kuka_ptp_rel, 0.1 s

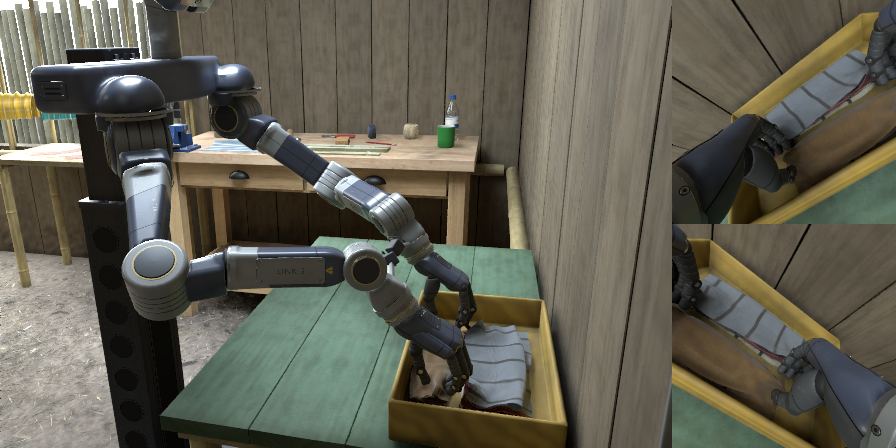R joints 51 59 -82 72 49 -50 22, 624 -269 49, 2 8 -100, 100 4 2, 24, tips 15 27 124, 21 67 125, 4 66 125, -12 66 122, -28 69 109. L joints -4 58 -65 55 21 -62 58, 624 -72 50, 2 -8 -100, -100 5 -3, 24, tips 15 -27 124, 21 -66 125, 4 -67 125, -12 -67 121, -28 -69 110. Torso joints 570. Base. Camera 681 -1103 580, -25 92 -30, 97 25 -2

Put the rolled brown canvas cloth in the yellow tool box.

R: PTP_REL {A1 0.26, A2 0.54, A3 0.43, A4 0.97, A5 0.24, A6 -1.06, A7 0.23}
R: GRIP(24.0)
L: PTP_REL {A1 0.25, A2 0.49, A3 0.44, A4 0.93, A5 0.61, A6 -1.27, A7 -0.46}
L: GRIP(24.9)
